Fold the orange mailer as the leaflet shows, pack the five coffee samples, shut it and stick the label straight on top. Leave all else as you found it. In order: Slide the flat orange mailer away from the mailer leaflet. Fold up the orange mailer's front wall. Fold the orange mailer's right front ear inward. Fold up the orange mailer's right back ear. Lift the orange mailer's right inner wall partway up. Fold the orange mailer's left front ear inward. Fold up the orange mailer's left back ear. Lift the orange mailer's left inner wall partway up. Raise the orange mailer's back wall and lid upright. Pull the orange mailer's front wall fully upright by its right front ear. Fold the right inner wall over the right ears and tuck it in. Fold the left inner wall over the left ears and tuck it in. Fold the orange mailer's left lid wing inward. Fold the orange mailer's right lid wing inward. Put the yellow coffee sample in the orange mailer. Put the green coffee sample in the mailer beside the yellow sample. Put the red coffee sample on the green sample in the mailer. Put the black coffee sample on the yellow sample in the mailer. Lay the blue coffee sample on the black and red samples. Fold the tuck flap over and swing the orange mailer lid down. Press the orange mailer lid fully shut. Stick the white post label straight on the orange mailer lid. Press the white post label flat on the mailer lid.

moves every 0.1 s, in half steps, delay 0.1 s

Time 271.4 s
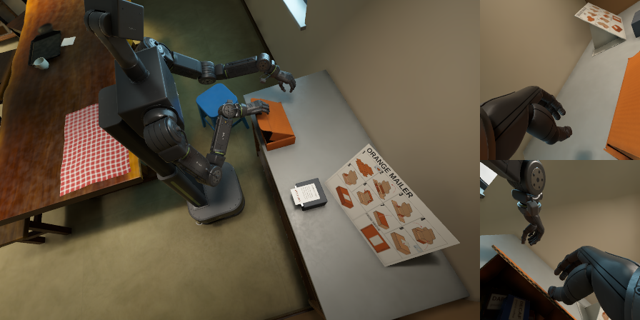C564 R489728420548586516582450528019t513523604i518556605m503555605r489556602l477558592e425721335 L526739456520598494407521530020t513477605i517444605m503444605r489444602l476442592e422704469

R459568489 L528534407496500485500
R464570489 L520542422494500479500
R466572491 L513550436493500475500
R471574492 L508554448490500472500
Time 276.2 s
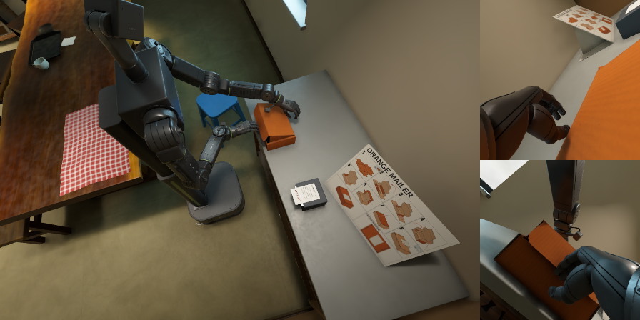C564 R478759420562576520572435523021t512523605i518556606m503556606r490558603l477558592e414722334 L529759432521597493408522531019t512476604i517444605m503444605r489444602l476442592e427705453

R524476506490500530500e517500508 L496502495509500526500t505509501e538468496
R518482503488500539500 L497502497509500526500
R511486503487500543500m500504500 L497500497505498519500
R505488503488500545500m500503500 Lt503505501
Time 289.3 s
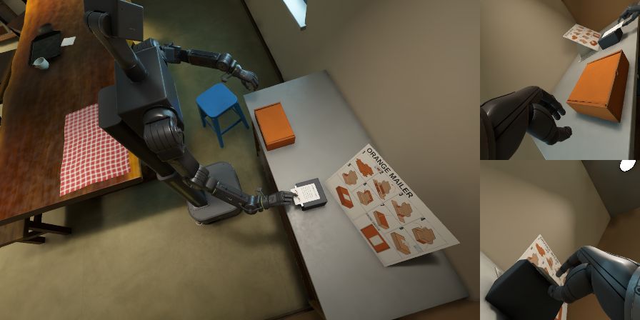C564 R521756320592538505538408509007t513525605i513554605m505536563r492534556l482533550e414723336 L477738469526596491410528534020t512477604i517444605m503444605r489444602l476442592e373695502

Rt500504500i501495500
Rt500505500i501495500
Rt500505500i500495500
Rt499505500i500495500
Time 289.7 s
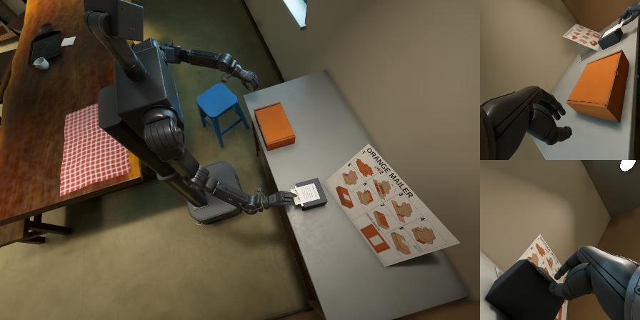C564 R521756320592538505538408509000t513530605i514548606m505536563r492534556l482533550e414723336 L477738469526596491410528534020t512477604i517444605m503444605r489444602l476442592e373695502

Rt499505500i500495500
Rt500502499
Rt501504498i501495498m500500498r500500498l500500499
Rm500500497l501500498
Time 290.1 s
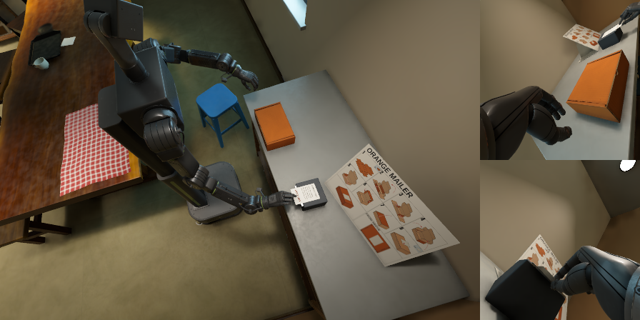C564 R521756320592538505538408509000t512533605i514545606m505536563r492534556l482533550e414723336 L476738469526596491410528534020t512477604i517444605m503444605r489444602l476442592e373695502

Rt501506498i501494498r500500497
Rt500506499m500500497l501500498
Rr500500498
hold
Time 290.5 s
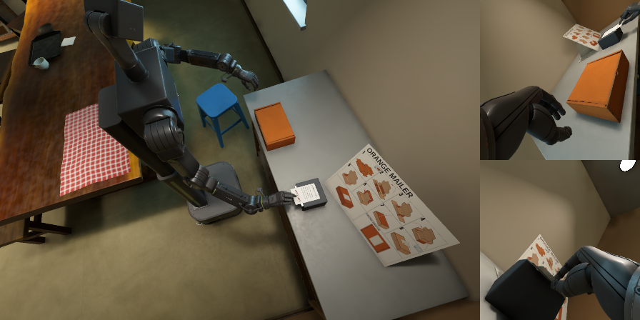C564 R521756320592538505538408509000t513534605i514544606m505537559r492534553l483533548e414723336 L477738469526596491410528534020t512477604i517444605m503444605r489444602l476442592e373695502

hold
Rm500500499r500501499l500501499
hold
hold
R500486500
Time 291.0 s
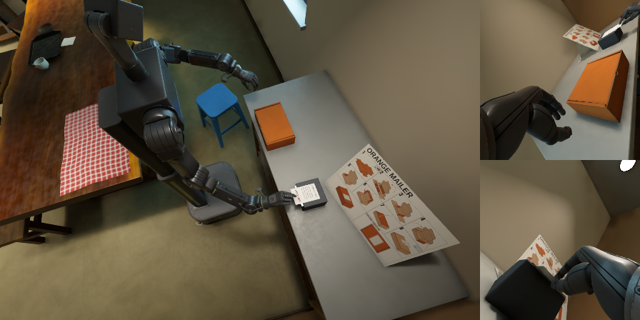C564 R521756320592538505538408509000t513534605i514545606m505537557r492535551l482534546e414723336 L476738469526596491410528534020t512477604i517444605m503444605r489444602l476442592e373695502

R502470499
R506452498
R508440500e480500503
R512426499499500498500
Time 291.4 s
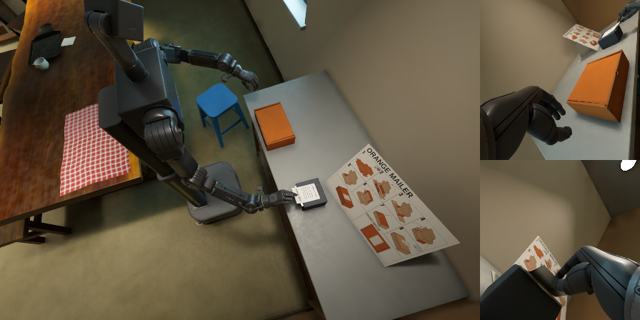C564 R523750320592539505538408509000t513535605i514544606m505537557r492535551l482534546e411723336 L477738469526596490410528534020t512477604i517444605m503444605r489444602l476442592e373695502

R512414499
R512402499
R510398499
R506426498
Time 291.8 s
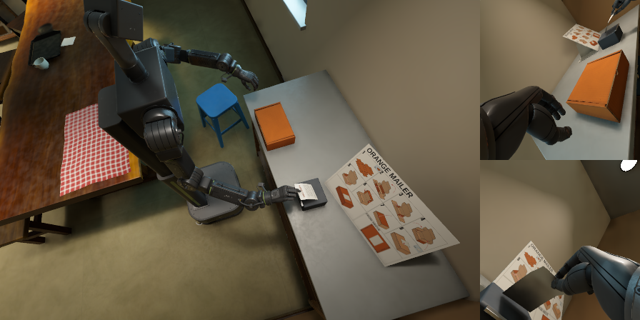C564 R525734320592538504538408509000t512535605i514544606m505537557r492535551l482534546e407722333 L477738469526596490410528534020t512477604i517444605m503444605r489444602l476442592e373695502

R502462499
R500488500
hold
hold
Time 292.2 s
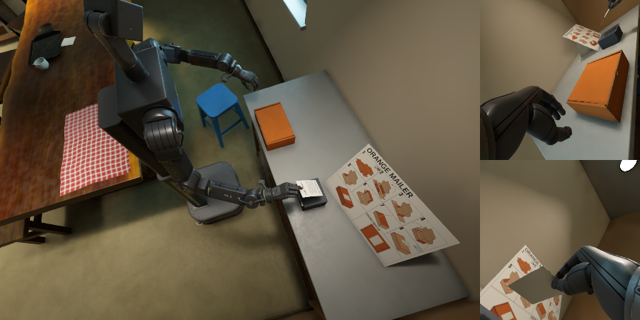C564 R525729320592538505538408509000t512535605i514544606m505537557r492535551l482534546e406722331 L477738469526596491410528534020t512477604i517444605m503444605r489444602l476442592e373695502

hold
R499498504
R502496520500496500500
R503490549500492500500e498498492
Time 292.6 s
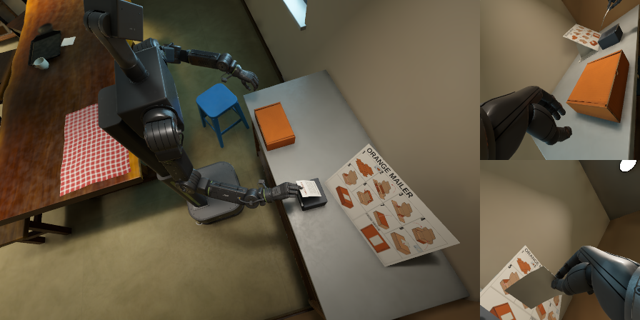C564 R526729322592538505537408509000t512535605i514544606m505537557r492535551l482534546e406722332 L476738469526596491410528534020t512477604i517444605m503444605r489444602l476442592e373695502

R506484579500488500500e496498485
R503476613500484500500e495498483
R499470644500482500500e497498488
R489464661500482500500e497500503
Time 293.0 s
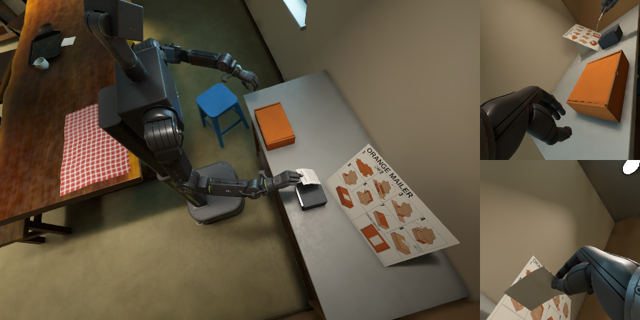C564 R527725340592538512537408512000t512535605i514544606m505537557r492535551l482534546e405722330 L477738469526596491410528534020t512477604i517444605m503444605r489444602l476442592e373695502

R482462665500486500500e496502524
R473464657t502505498e492506546
R470468644e485504566
R464476631502502499500e478502579
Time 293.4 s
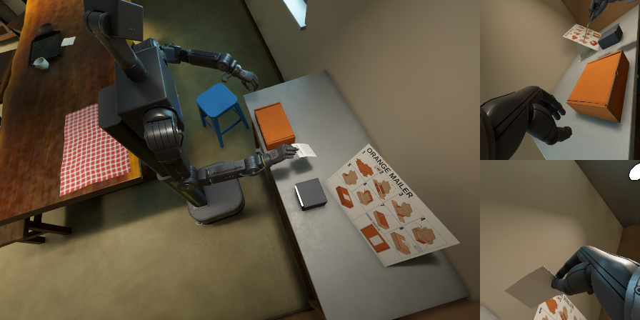C564 R523719367591538517536408515000t513535604i514544606m505537557r492535551l482534546e403723337 L477738469526596491410528534020t512477604i517444605m503444605r489444602l476442592e373695502

R463482620502506499500e476498584
R459492613500510500500e474494578
R455500608499510498500e477492560
R449510608499512498500e490494532
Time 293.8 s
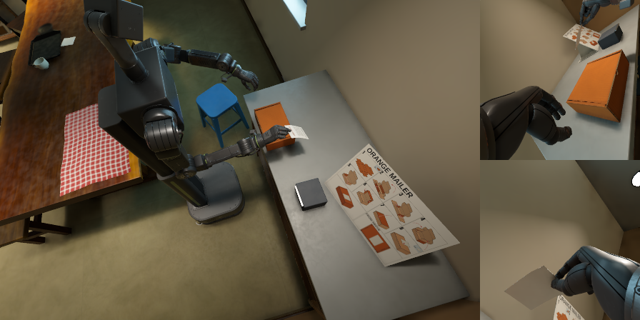C564 R516717388592538513536408512000t513535604i514544606m505537557r492535551l482534546e399722351 L476738470526596490410528534020t512477604i517444605m503444605r489444602l476442592e373695502

R445522609500512500500e512502499
R441534602501510502500e533508476
R442542589499506502500e547508468
R444544574e551506473
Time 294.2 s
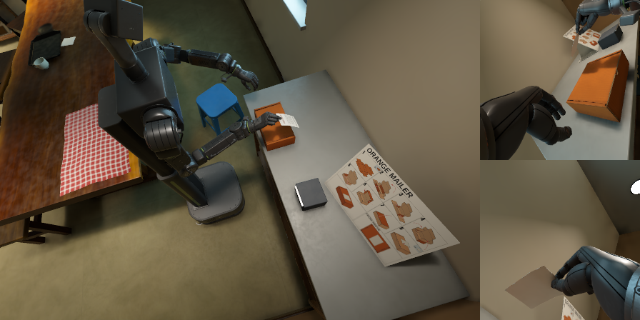C564 R506722407592537507537407509000t513535604i514544606m505537557r492535551l482534546e402722350 L476738469526596490410528534020t512477604i517444605m503444605r489444602l476442592e373695502

R450540560e547504483
R457532547e537502492
R468522534e528502496
R480514518e516500498
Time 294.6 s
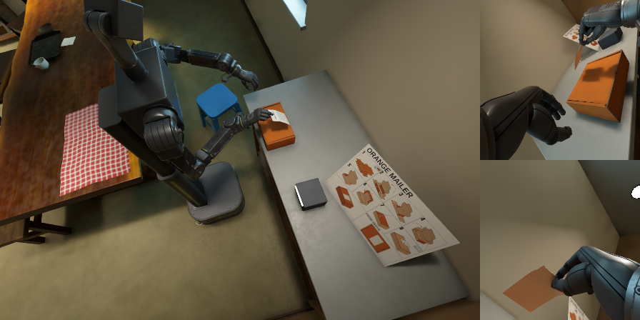C564 R499728416592538506537408510000t513535604i514544606m505537557r492535551l482534546e409723347 L476738470526596490410528534020t512477604i517444605m503444605r489444602l476442592e373695502

Re508500500
R496500499
hold
hold
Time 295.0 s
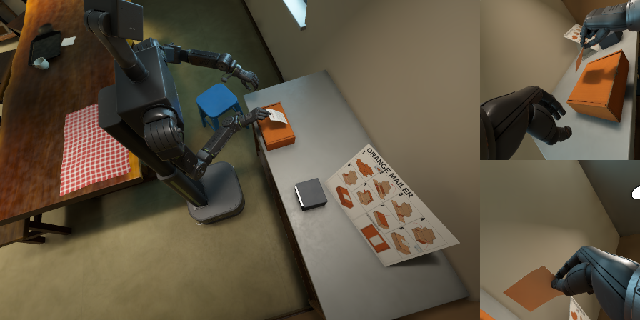C564 R498729417592538507537408510000t513535604i514544606m505537557r492535551l482534546e410723347 L476738469526596490410528534020t512477604i517444605m503444605r489444602l476442592e373695502

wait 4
R499500496
hold
hold
hold
R506518498 L532498472505512509500t500504500i500496500m500495500r500496500l501496500
R513538501 L564498447507524519500t500508500i500492500m500492500r500492500l501492500
